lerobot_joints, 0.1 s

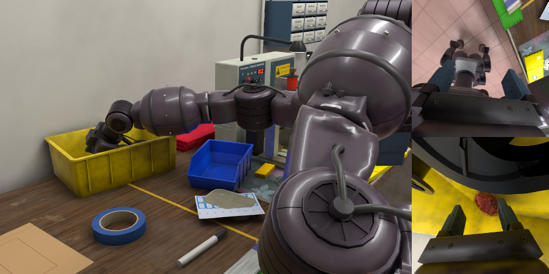R joints 124 67 -81 31 82 -47 162, 1021 -567 43, 55 -28 -78, -17 89 -43, 64. L joints 141 28 -48 121 -71 115 -52, 482 -72 261, 0 0 -100, 0 -100 0, 94. Torso joints 12. Camera 761 462 468, -5 -94 -34, -100 6 0
{"right_j1.pos": 123.8, "right_j2.pos": 66.7, "right_j3.pos": -80.9, "right_j4.pos": 31.0, "right_j5.pos": 82.1, "right_j6.pos": -47.0, "right_j7.pos": 162.1, "right_grip.pos": 68, "left_j1.pos": 140.8, "left_j2.pos": 28.0, "left_j3.pos": -47.8, "left_j4.pos": 120.5, "left_j5.pos": -70.7, "left_j6.pos": 115.2, "left_j7.pos": -51.7, "left_grip.pos": 100, "t1.pos": 12.0}

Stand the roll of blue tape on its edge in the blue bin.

{"right_j1.pos": 124.8, "right_j2.pos": 67.7, "right_j3.pos": -80.6, "right_j4.pos": 32.3, "right_j5.pos": 81.8, "right_j6.pos": -48.1, "right_j7.pos": 161.8, "right_grip.pos": 68, "left_j1.pos": 140.8, "left_j2.pos": 28.0, "left_j3.pos": -47.7, "left_j4.pos": 120.6, "left_j5.pos": -70.6, "left_j6.pos": 115.1, "left_j7.pos": -51.6, "left_grip.pos": 100, "t1.pos": 12.0}
